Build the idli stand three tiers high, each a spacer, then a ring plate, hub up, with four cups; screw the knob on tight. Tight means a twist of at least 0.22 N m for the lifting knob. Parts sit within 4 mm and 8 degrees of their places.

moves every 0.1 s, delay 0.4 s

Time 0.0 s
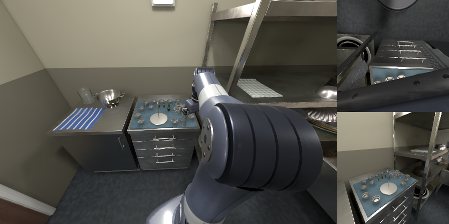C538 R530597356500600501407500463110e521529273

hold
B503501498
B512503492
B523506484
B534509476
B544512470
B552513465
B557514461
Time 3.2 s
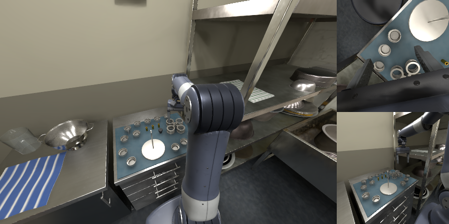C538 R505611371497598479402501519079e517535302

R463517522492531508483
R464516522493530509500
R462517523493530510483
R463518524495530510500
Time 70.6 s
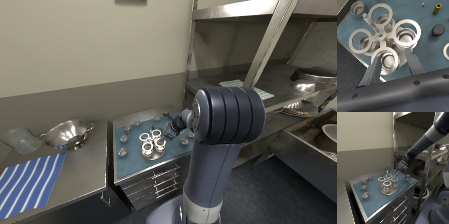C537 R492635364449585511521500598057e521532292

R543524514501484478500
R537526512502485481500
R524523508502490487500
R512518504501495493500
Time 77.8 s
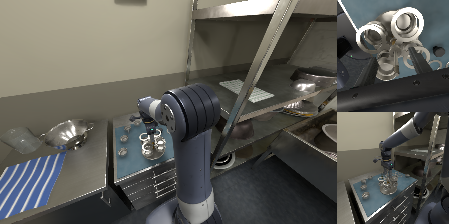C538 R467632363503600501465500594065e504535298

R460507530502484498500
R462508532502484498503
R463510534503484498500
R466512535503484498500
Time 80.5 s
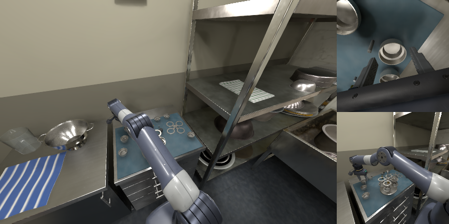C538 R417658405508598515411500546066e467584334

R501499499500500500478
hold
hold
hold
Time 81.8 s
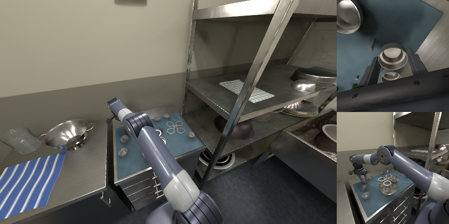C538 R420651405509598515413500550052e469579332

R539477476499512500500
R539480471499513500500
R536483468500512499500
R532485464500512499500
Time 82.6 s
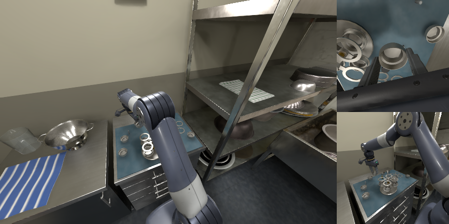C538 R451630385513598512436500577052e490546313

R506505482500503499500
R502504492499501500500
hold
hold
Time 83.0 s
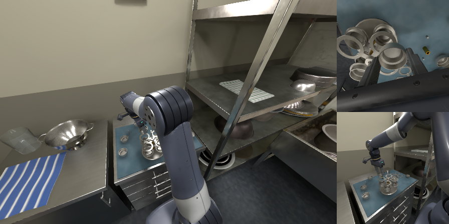C537 R459628369515598510446500584052e497538302

hold
hold
R501500500
hold
R500500500
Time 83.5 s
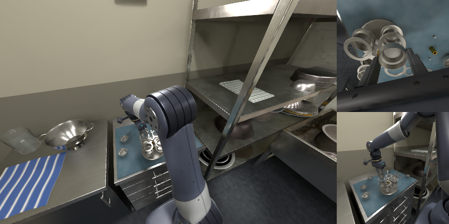C538 R459630367515598509447500585052e498538301

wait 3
R501505499
R500510498
R500514499
R501515499
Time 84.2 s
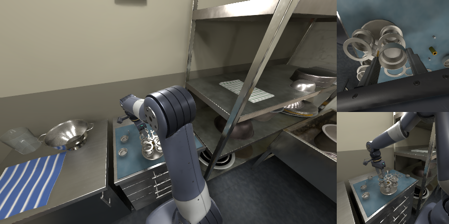C538 R459630368515598509447500585052e498538301

R501511500
R501506499500500500510
R501502499
hold
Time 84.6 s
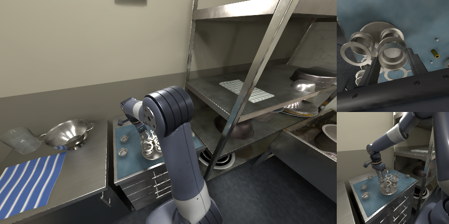C538 R459636367515598509447500585052e496539303

hold
hold
hold
R500491500
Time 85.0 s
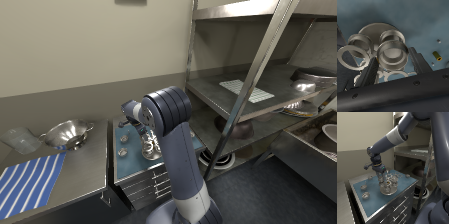C538 R459637367515598509447501585062e496539304

R497483498500502501500
R484487492500509502500
R470498487499518503503
R462509484498525504500
R459516483498529506503
R460521483499530506500
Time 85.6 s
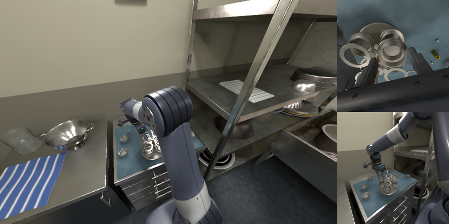C538 R457633366514599508449500586062e495539302

R463523484500530506500
R465527486500529506500
R471528489501525506500
R481526492501518504500
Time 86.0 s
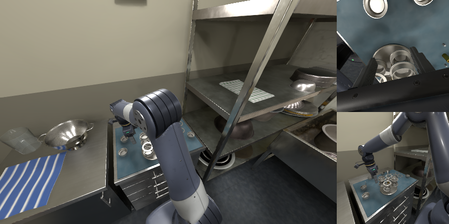C538 R440638360509600501485500599067e487543305

R492519496501510502500
R498509498
hold
R501499500500500501500
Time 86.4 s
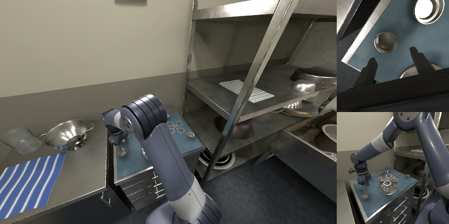C538 R426650354502600500525500597067e479548307

hold
R502500500
R501506499
R501513498
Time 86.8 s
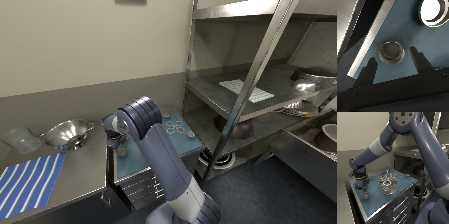C538 R424654353501600500531500595067e478549308

R501514498
R501512498
R501506499
R501501500
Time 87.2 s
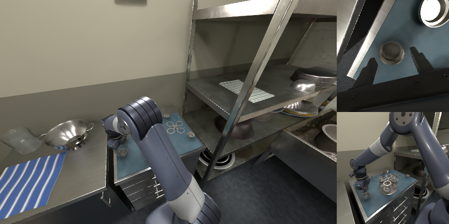C538 R424655353500600500531500595067e478549308

hold
R501499500500500500477
hold
hold
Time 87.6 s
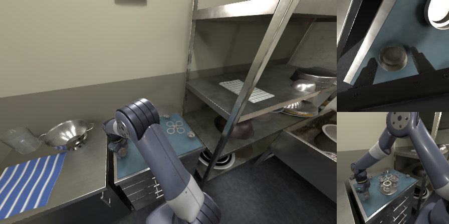C538 R424660353500600500531500595067e476551309

hold
hold
hold
hold
hold
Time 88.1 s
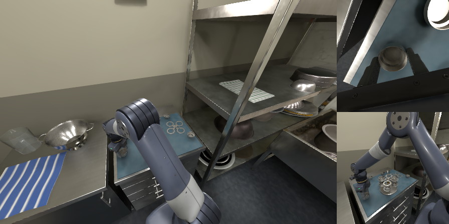C538 R424660353500600500531500595053e476551309

R502489499500499500500
R504477499500497500500
R511465499500492501500
R520460498500486500500
R528461497500483500500
R534464497500482500500
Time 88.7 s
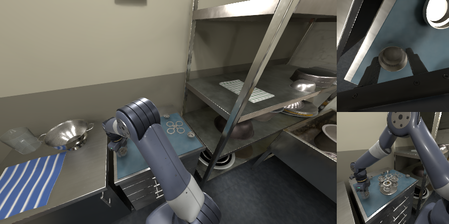C538 R425655353500600500529500596053e478549308

R539469496499481500500
R542472496499480500500
R543477496500481500500
R545481495500482499500
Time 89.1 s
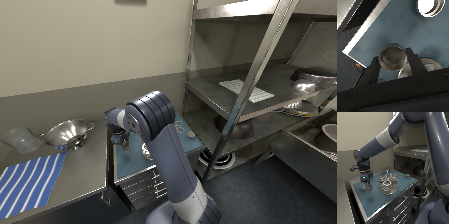C538 R436639352500600500505500600053e490540301

R544489495500484499500
R540498496500486500500
R527507498500491500500
R513511499500496499500
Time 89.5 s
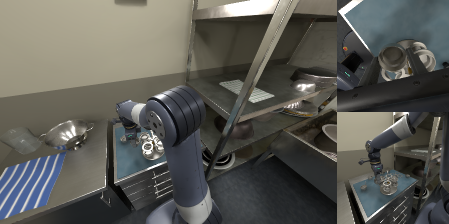C538 R454629350500600500476500597053e503534292

R504508500
R501503500500499500500
hold
hold
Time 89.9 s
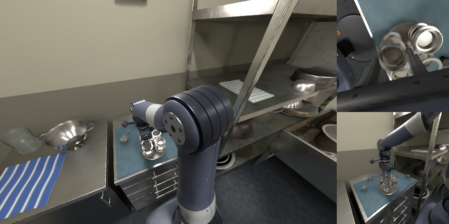C538 R466631349500600500463500593053e509532288

R500504499
R500510499
R500512499
R501510500
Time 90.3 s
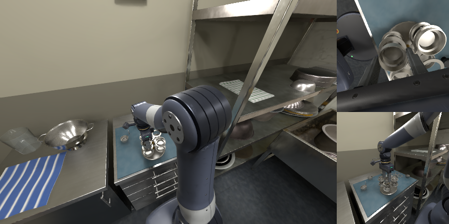C538 R466632349500600500462500592053e509532289

R501507500
R501505500500500500510
hold
hold
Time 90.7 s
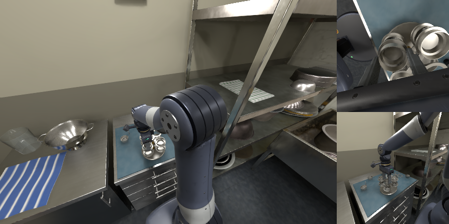C538 R466636349500600500462500592053e507533291

hold
hold
hold
R500491501
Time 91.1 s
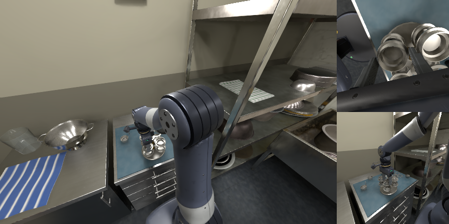C538 R466638349500600500462500592063e507533291

R499482505500501500500
R495480519500503501500
R491483535499505502500
R490489546499506502500
R492494550499507502503
R495498552499509503500
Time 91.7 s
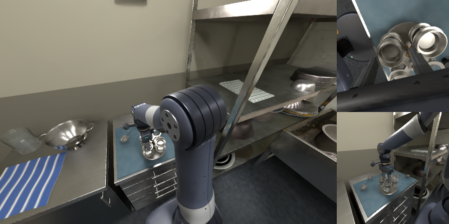C537 R465632353500600500464500593063e507533292

R497501553500510503500
R500505552500509503500
R502508551500509504500
R505510550500510504500
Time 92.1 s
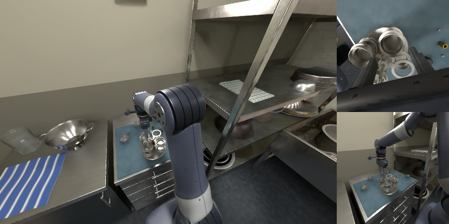C538 R461628374496600498475501597066e502539307

R507512550501510503503
R509515549501510503500
R511518547501510503500
R514521546501509503500
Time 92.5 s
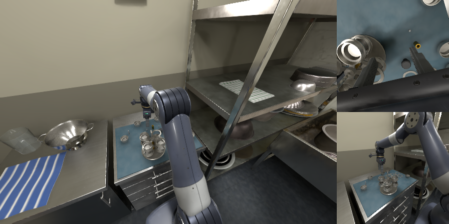C538 R462632397491600498489501599066e499550323

R515523543501508503500
R515526539501508503500
R515528533501507503500
R511524522501504502500
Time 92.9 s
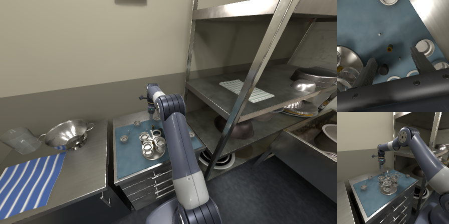C538 R466640418487599500503501600069e499565339

R506517511501502501500
R503508504
R501502500
hold
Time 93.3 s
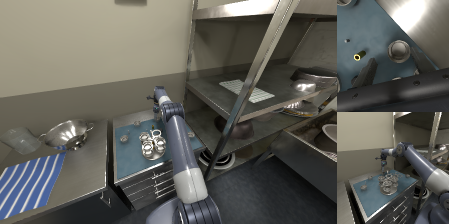C538 R472651432483598501513501599069e502581350

hold
hold
hold
hold
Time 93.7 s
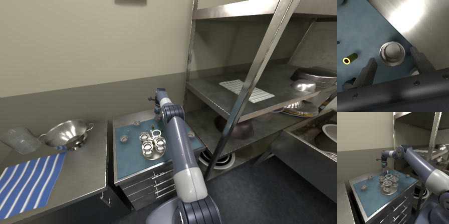C538 R473654434483598502514500599069e502582351

R500498498
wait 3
R501507499500500500497
R500513499
R500514499
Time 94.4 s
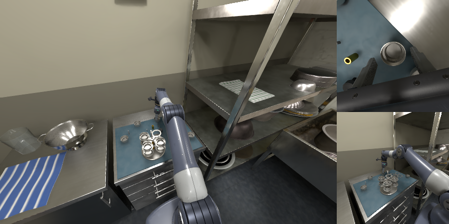C538 R472653433483598502514500599069e502582351

R500511499
hold
hold
R501499499500500500478
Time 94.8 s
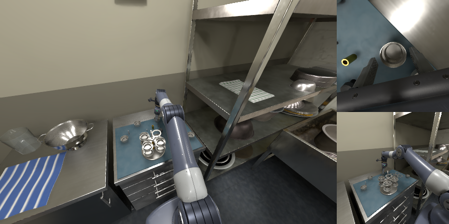C538 R472657433483598502514500599066e502583351

hold
hold
hold
hold
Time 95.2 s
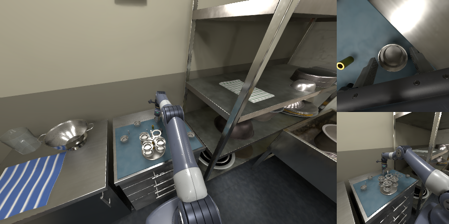C538 R472659433483598502514500599066e502584352

hold
R500489499
R500477496500499500500
R501466486500496500500
R502462475500494500500
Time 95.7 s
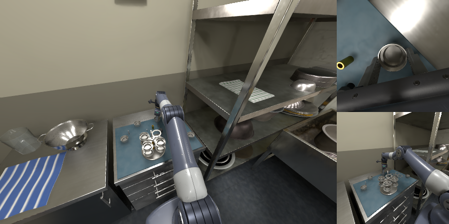C538 R472659433483598502514500599053e502584352

R503465466500493500500
R504470460500493500500
R504474457500492500500
R504478455499492500500
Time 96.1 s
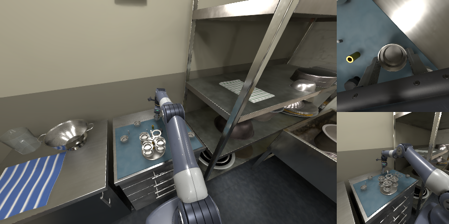C538 R472649429483598502510500600053e503573346

R504481453499492500500
R504483453499492500500
R504484451499492500500
R504487451499492500500
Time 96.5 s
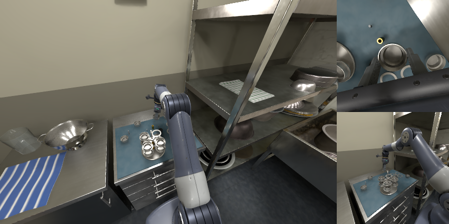C538 R474638415482598501500499600053e505558335

R504491453500493500500
R504495457500494500500
R503500469499496500500
R502505482499498500500
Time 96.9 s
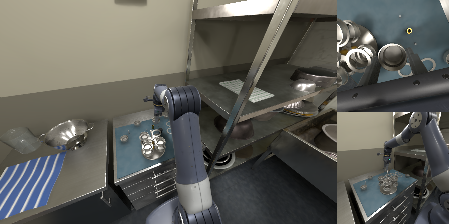C538 R475630391483598498487500599053e508542315

R501505492
hold
hold
hold
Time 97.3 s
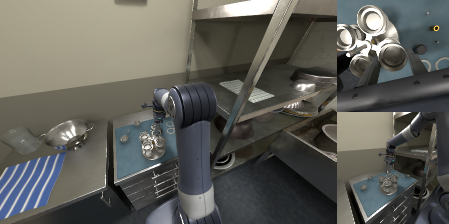C537 R477628377483598497479500598053e510537306

hold
hold
R501500500
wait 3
R501504500
R502510499
R502515499
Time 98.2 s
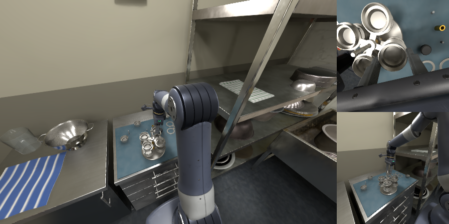C538 R477630375483598496479500598053e510536304

R501516499
R500511500
R500505499500500500510
R501502499
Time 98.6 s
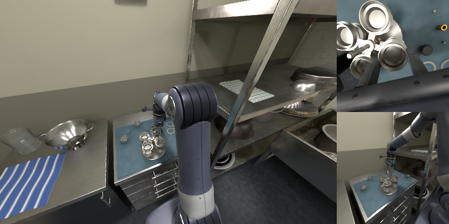C538 R477634375483598496479500598053e510537306

hold
hold
hold
hold
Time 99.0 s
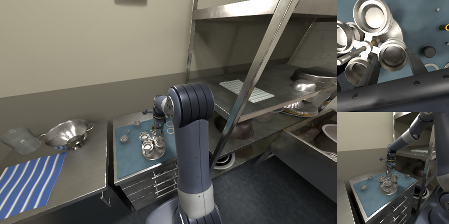C538 R477637375483598496479500598062e509538307

R500489501
R498479505500501502494
R493477520499503508500
R488481536497505514483
R485496544497506518500
R483511546497507520482
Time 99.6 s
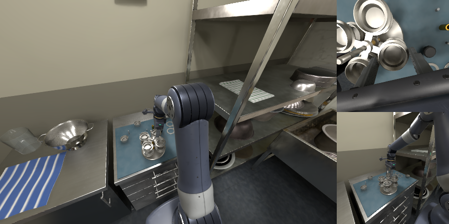C538 R477634375483598496479500598063e510537306

R484522542498508521500
R486530539499508522494
R488535532500507520500
R490536525500507517500
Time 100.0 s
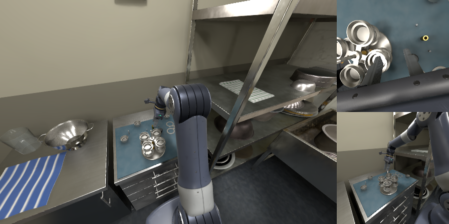C538 R471630391462592494486500599038e511545321

R494530515500505512500
R498520506501503506500
R500511501501501503500
R500503500500500501500
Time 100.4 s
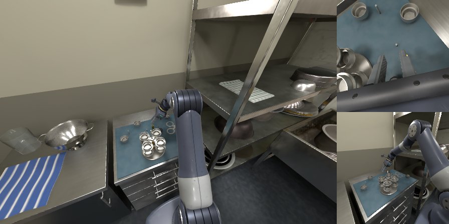C538 R466641405438579497496500600028e512555333

hold
hold
R500500498
hold
